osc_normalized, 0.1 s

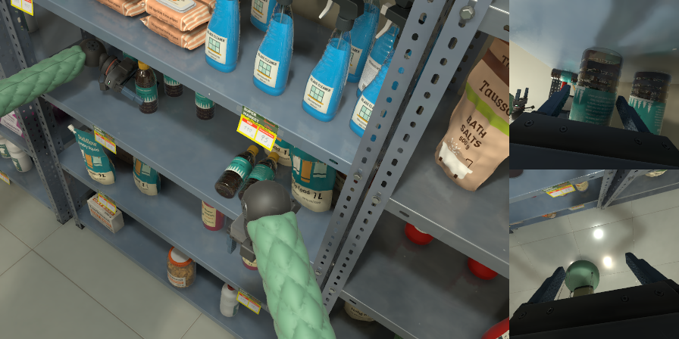R 706 -351 199, 0 0 -100, 0 -100 0, 110. L 1065 299 72, 19 -91 -38, 98 21 0, 84. Camera 255 -562 1073, 57 31 -76, 57 -82 9

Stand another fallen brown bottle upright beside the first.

[0.000, -0.001, 0.000, 0.000, 0.000, 0.000, -1.00, -0.029, 0.075, 0.020, 0.008, -0.009, -0.016, -0.52]
